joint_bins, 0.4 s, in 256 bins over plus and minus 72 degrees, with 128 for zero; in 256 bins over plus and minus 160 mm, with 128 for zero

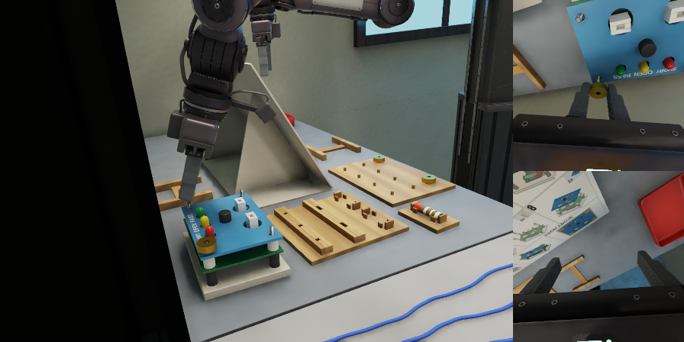R joints 0 -7 -9 106 -22 -108 30, 428 -111 212, 0 0 -100, 0 -100 0, 110. L joints 37 60 -67 77 -39 -21 -82, 517 414 98, 34 5 -94, -14 99 0, 24. Torso joints 931. Base. Camera 334 938 322, 13 -93 -36, -99 -10 -9

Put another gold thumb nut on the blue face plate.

128 128 128 128 128 128 128 255 127 107 148 114 100 89 208 1 128 128 128 128
